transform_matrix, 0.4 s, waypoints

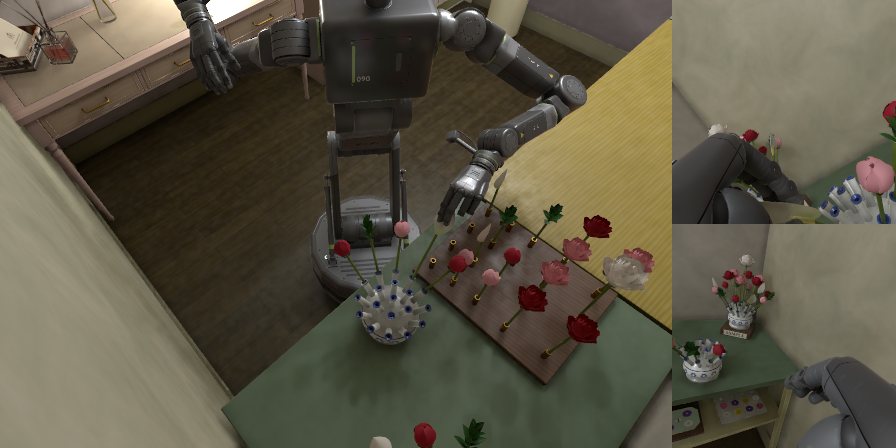R 94 -376 419, 26 44 -86, 96 -10 25, 96, tips 15 -12 123, 21 106 124, 4 106 125, -13 107 122, -28 104 102. L 463 113 259, 50 -41 -76, -59 48 -65, 5, tips 15 -33 125, 24 -52 126, 6 -54 126, -10 -42 59, -22 -41 53. Base. Camera 1012 -153 1092, -55 1 -83, 7 100 -3
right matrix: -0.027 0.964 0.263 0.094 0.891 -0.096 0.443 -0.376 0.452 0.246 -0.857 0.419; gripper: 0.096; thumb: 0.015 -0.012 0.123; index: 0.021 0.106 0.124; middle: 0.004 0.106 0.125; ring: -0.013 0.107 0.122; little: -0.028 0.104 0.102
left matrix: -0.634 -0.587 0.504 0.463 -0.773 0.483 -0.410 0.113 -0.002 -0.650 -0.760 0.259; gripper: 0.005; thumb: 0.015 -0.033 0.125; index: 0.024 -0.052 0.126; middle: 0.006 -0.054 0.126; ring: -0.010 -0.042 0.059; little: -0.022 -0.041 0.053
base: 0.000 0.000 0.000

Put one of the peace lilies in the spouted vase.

right matrix: -0.027 0.964 0.263 0.094 0.892 -0.096 0.442 -0.376 0.452 0.247 -0.857 0.419
left matrix: -0.634 -0.587 0.504 0.464 -0.773 0.483 -0.411 0.112 -0.002 -0.650 -0.760 0.255; gripper: 0.000; thumb: 0.015 -0.040 0.122; index: 0.022 -0.048 0.124; middle: 0.006 -0.049 0.125
